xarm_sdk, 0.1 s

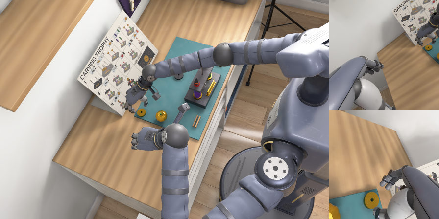R 688 25 871, -1 -1 -100, 67 74 -1, 46, tips 15 16 124, 24 77 126, 7 78 125, -10 41 66, -22 39 60. L 449 242 1162, 0 0 -100, -100 -1 0, 96, tips 15 12 123, 21 -106 124, 4 -106 125, -13 -107 122, -28 -104 102. Base. Camera 152 502 2114, 30 -36 -88, -90 -41 -13
right.set_servo_cartesian([688.1, 25.0, 871.1, -179.3, -0.4, 137.8])
right.set_gripper_position(408)
right.move_thumb(14.6, 16.5, 124.3)
right.move_index(24.1, 77.4, 125.6)
right.move_middle(6.7, 77.8, 124.9)
right.move_ring(-9.9, 40.6, 65.6)
right.move_little(-21.6, 38.7, 59.7)
left.set_servo_cartesian([449.3, 241.8, 1161.7, 179.9, -0.1, -89.7])
left.set_gripper_position(850)
left.move_thumb(15.1, 12.0, 123.1)
left.move_index(21.1, -105.7, 124.2)
left.move_middle(4.0, -106.2, 125.3)
left.move_ring(-12.5, -106.9, 121.6)
left.move_little(-28.1, -104.4, 102.2)
base.move(0.0, 0.0, 0.0)

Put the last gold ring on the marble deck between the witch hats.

right.set_servo_cartesian([688.2, 25.5, 867.3, -179.6, -0.1, 137.8])
right.set_gripper_position(464)
right.move_thumb(14.7, 12.9, 124.2)
right.move_index(24.1, 80.1, 125.5)
right.move_middle(6.6, 80.7, 124.8)
right.move_ring(-10.0, 40.8, 65.2)
right.move_little(-21.1, 39.2, 59.4)
left.set_servo_cartesian([449.2, 241.0, 1161.8, 179.9, -0.1, -89.7])
base.move(0.1, 0.0, 0.0)
